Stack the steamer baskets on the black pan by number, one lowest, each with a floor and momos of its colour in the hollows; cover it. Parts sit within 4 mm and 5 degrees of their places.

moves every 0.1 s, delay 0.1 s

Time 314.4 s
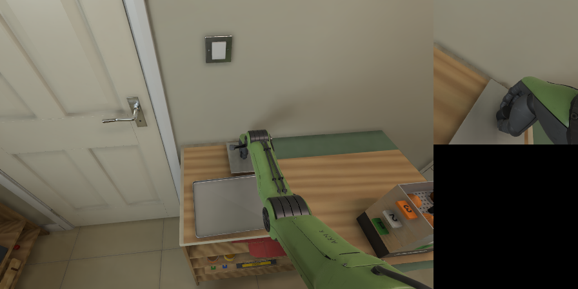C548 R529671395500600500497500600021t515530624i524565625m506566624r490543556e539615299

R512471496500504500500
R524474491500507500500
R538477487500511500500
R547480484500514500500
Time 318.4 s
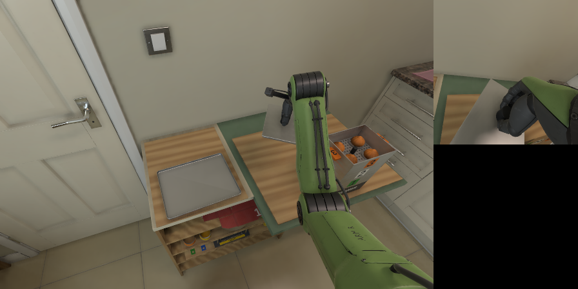C548 R560613384499600504539496592021t515529624i524565625m506566624r490543556e559610301

R533485488500513500500
R542489485500516500500
R545492483501518499500
R545493483501519499500
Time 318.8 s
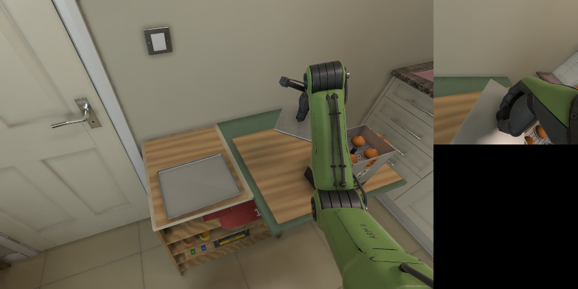C548 R573608380500600505555496583021t515529624i524565625m506566624r490543556e569607299

R544494483501519500500
R544494483501519499500
R544495483501519499500
R544494483501519499500
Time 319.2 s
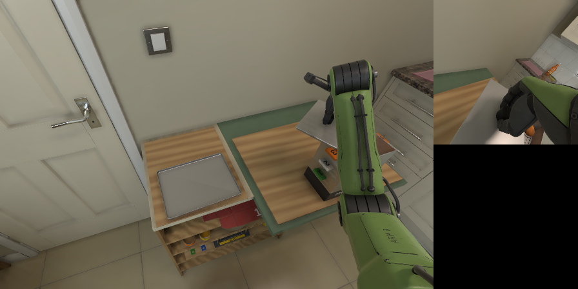C548 R591606373502600507576494565021t515529624i524565625m506566624r490543556e581604295

R543494483500519499500
R542495483501519499500
R540497484501518499500
R538500485501517499500
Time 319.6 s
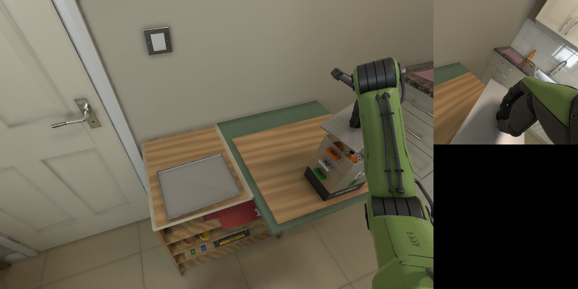C548 R609604366505600507591492542021t515529624i524565625m506566624r490543556e591600291

R530505488500513499500
R521511491500509499500
R511514495500505499500
R504513497500503499500
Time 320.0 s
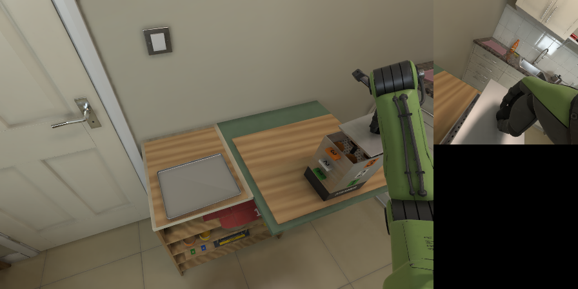C548 R621607362507600506596491526021t515529624i524565625m506566624r490543556e595599288

hold
R499501499
R499499500500500500500
hold
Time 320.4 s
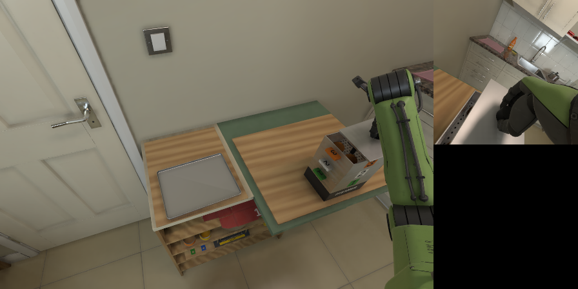C548 R621610362507600506597491524021t515529624i524565625m506566624r490543556e595599287

R499500501
R495501504500500502500
R490503508501500504500
R487504510501499504500
R487504510501499504500
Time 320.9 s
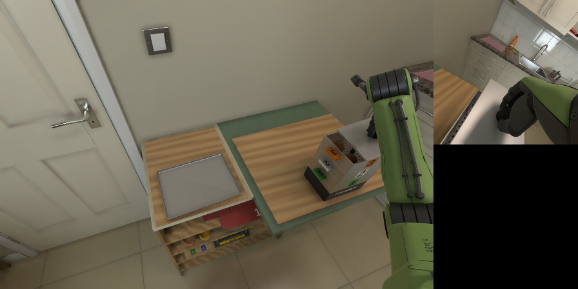C548 R618611364503600507597495524021t515529624i524565625m506566624r490543556e592600289

R492505507
R497508502
R500509500
R500508499
